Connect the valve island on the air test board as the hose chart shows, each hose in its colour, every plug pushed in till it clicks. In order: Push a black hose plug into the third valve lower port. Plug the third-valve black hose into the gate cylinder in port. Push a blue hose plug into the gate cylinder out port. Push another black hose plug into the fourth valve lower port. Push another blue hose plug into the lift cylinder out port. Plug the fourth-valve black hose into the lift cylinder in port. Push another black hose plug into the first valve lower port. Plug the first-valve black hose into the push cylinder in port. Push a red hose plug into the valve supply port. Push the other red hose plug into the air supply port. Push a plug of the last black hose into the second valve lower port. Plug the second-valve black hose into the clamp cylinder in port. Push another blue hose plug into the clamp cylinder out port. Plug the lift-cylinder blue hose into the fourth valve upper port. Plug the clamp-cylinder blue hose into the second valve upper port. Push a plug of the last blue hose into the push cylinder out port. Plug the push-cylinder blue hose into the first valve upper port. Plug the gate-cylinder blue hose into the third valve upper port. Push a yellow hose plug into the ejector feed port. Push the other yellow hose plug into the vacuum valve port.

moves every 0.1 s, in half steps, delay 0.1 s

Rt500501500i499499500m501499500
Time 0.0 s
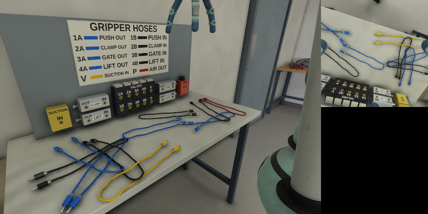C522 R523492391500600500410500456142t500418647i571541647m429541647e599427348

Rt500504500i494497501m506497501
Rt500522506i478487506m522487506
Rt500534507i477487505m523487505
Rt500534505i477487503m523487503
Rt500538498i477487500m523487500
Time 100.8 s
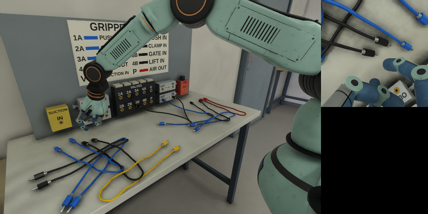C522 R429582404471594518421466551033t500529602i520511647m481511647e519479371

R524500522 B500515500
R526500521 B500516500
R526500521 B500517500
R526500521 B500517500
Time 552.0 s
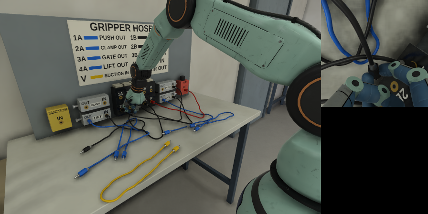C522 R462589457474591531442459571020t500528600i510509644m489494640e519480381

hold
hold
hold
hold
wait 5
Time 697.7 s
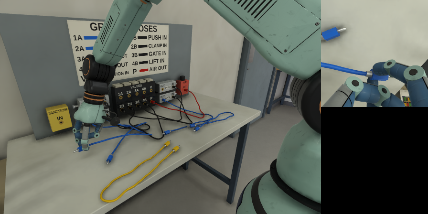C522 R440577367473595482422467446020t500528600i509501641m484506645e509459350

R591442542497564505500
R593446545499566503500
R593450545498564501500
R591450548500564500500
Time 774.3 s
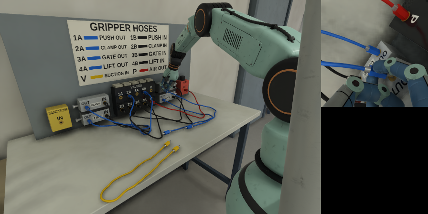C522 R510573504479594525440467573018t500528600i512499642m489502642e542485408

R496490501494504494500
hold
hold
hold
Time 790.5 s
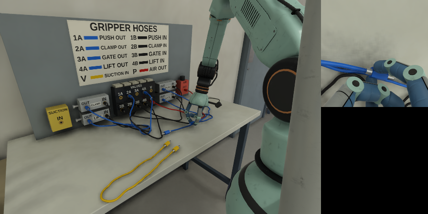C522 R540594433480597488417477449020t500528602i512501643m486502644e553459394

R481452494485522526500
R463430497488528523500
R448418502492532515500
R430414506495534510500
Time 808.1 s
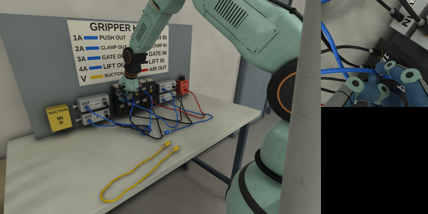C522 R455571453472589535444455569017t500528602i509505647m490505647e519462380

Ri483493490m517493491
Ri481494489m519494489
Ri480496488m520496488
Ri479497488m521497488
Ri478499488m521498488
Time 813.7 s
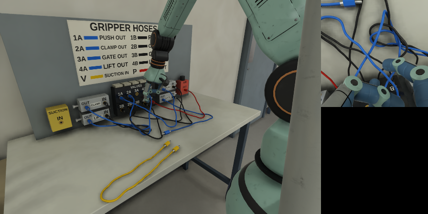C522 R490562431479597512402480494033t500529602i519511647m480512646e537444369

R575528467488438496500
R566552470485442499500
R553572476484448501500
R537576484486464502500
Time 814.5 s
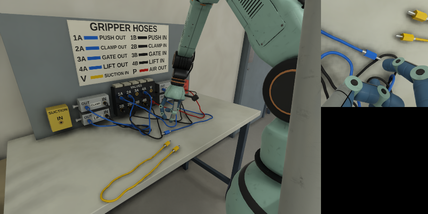C522 R510582421480597486421476444033t500528602i519511647m480512646e540451382

hold
R498526507501502497500
R498554513501504497500
R497564511501504497500
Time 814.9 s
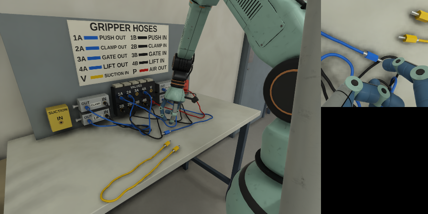C522 R510586422481597486421477444033t500529602i519511647m480512646e539452383

R499560509501504497500
R499548504
R499532503
R500518500
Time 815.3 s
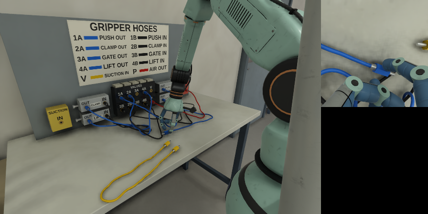C522 R510597424482598487419478446033t500528602i519511647m480512646e536461390

hold
hold
hold
Ri493496500m506496500
Ri487492493m513492493
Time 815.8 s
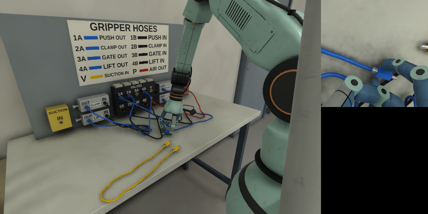C522 R510599424482598487419478445033t500529602i519511647m480512646e536462391

Ri487492493m513492493
Ri487493492m513493492
Ri487495492m513494492
Ri486497492m514496492
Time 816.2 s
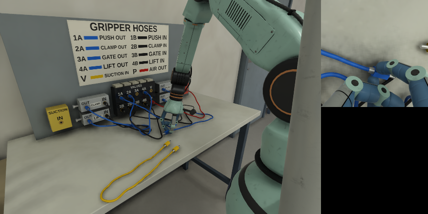C522 R510599424482598487419478445020t500528602i512504643m487505643e536462391

Rm514498492
Rt500499498m514499493
Rt500499497
hold
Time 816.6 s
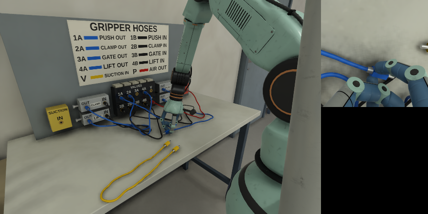C522 R510599424482598487419478445019t500528601i511502643m488503642e536462391

hold
Ri504503499m496503499
Rt500500501i506504499m494504499
hold
Rt500501502i507504499m493504500
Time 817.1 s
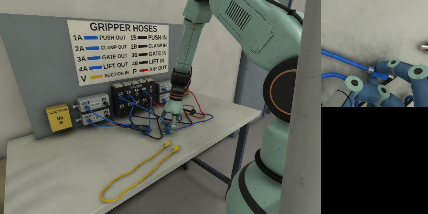C522 R510599424482598487419478445024t500528600i515505641m484506641e536462391

Rt500501502i504504503m497503503
Ri500502503m502501503
Rt500499498i496500502m505500502
Ri497500502m504500502
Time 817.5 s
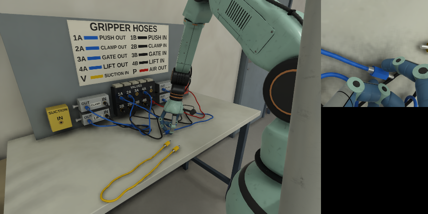C522 R510599424482598487419478445031t500528602i519509644m481509644e536462391

Ri499501502m501501502
Ri500501502
hold
Rm500500501
Rt500501501
hold
R501502502t500501502
Rt500500502
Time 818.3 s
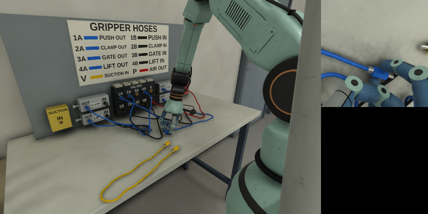C522 R510599424482598487419478445028t500528600i517509646m483510647e536462391

hold
Rt500500501
hold
Ri494497500m506496500
Ri487493493m513492493
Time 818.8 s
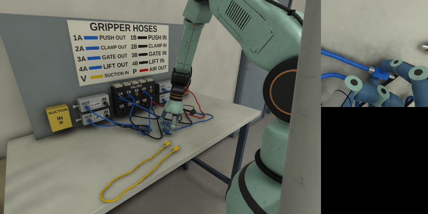C522 R510599424482598487419478445028t500528603i517509646m483510647e536463391

Ri487493493m513492493
Ri487493492m512494493
Ri486496492
Ri484498492
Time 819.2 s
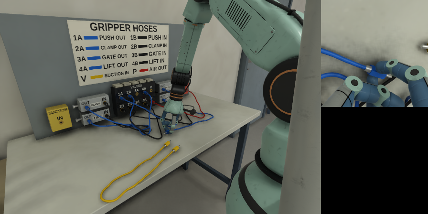C522 R510599424482598487419478445020t500528603i512503644m488503644e536462391

Ri484500492
Rt500500498
R500502500t500499497
hold
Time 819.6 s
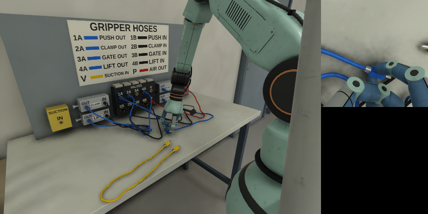C522 R510599424482598487419478445020t500528602i510504643m486503645e536462391

hold
hold
R500494500
R501484502
R501474502
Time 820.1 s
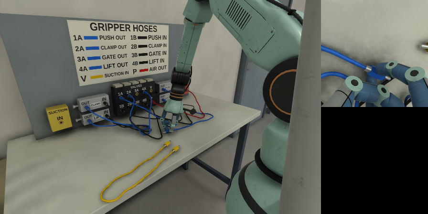C522 R510598424482598487419478445019t500527600i510505643m486502645e536462391

R500470500
R500480500
hold
hold
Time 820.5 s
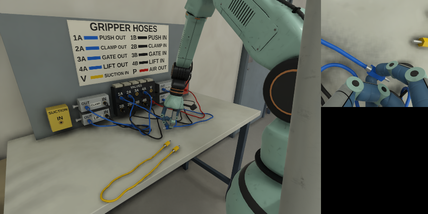C522 R510593424482598487419478445019t500527600i509506643m486502645e537459388

hold
R500512500
R500522500
R500522500
R500518500
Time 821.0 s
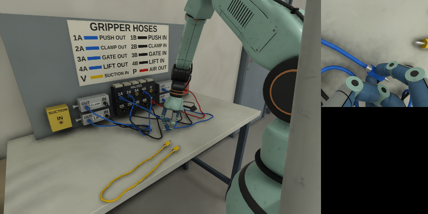C522 R510596424482598487419478445019t500527600i509506643m486502645e537460390

R500510500
hold
hold
hold
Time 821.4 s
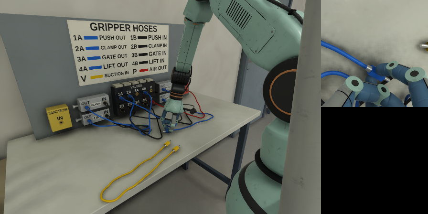C522 R510598424482598487419478445019t500527600i509506643m486502645e536462391

Rt500500499i504503499m494504500
Ri506504499m494504499
Rm494504499
Ri506503499m493505500
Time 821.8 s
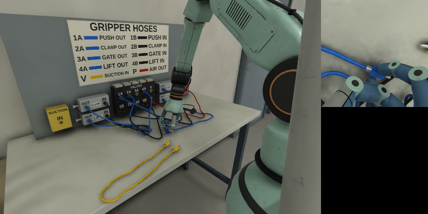C522 R510598424482598487419478445025t500527599i512508642m481505644e536462391

Rt500500501i508504502m497504501
Rt500501502i506503504m500504502
Ri502500503m502503502
Rt500501502i500500502m502502501
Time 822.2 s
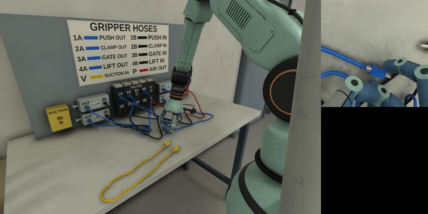C522 R510598424482598487419478445034t500528600i520512644m478510646e536462391

Rt500500502i500499502m502501501
hold
Ri500500501
hold
R500502500500502500500
R503502503500504500500
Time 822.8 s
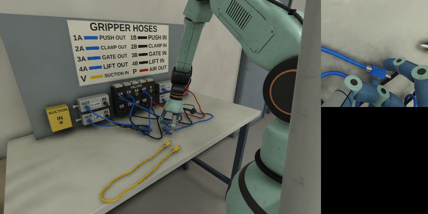C522 R510598424482598487419478446034t500528603i520512647m480512647e536462391

R506502506502506499500
R507504508502506499500
R506504506502506499500
hold
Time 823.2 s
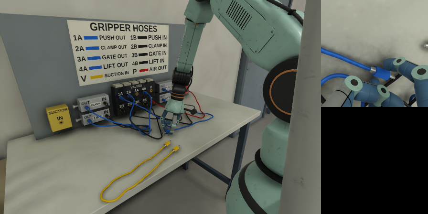C522 R511599426482598489417479449034t500528602i520512647m480512647e536462391

R503500501
hold
hold
Ri493496501m507496500
Ri487492494m513492494
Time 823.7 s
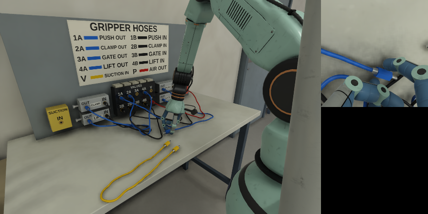C522 R512599426482598490416479450033t500528603i520512647m480512647e537462392

Ri487492494m513492494
Ri487493493m513493493
Ri486495492m514495492
Ri486497492
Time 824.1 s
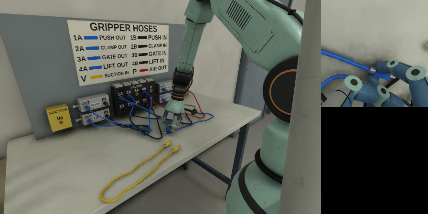C522 R512599426482598490416479450020t500528602i512504644m488504644e537462392

Rm514498493
Rt500500498i487499493
Rt500500497
Rm513499493
